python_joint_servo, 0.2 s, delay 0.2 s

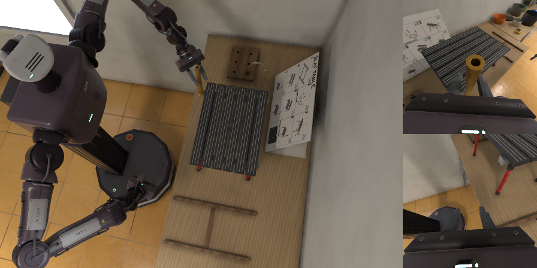R joints 48 82 -91 124 -23 6 -139, 337 -156 163, 18 69 -71, 97 -25 0, 44. L joints 26 98 -45 125 -22 8 -103, 472 258 314, 54 -54 -64, -70 -71 0, 35. Torso joints 882. Base. Camera 684 -366 1541, -12 30 -95, 98 20 -6
right.servo_j([0.833, 1.437, -1.581, 2.167, -0.408, 0.104, -2.421])
right.gripper.move(0.044)
left.servo_j([0.449, 1.718, -0.780, 2.190, -0.381, 0.147, -1.796])
left.gripper.move(0.035)
torso.move(0.882)
base.move(0.000, 0.000, 0.000)

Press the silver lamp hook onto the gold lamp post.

right.servo_j([0.832, 1.439, -1.582, 2.169, -0.406, 0.103, -2.422])
left.servo_j([0.455, 1.771, -0.793, 2.211, -0.350, 0.171, -1.779])
left.gripper.move(0.038)
